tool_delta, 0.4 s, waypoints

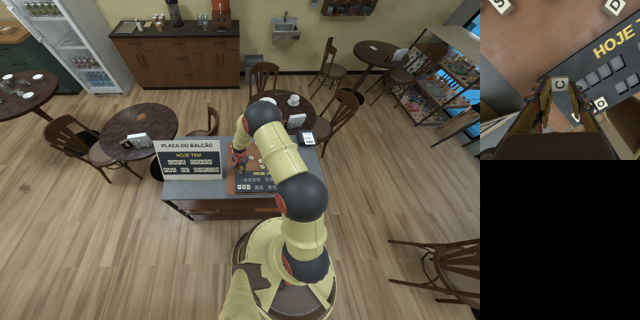R 9 985 493, 4 100 -4, 86 -5 -50, 30. Base. Head -2 59. Camera 1068, 0 86 51, 100 0 0

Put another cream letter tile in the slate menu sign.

R483534506495503590496 B500500500 E499500
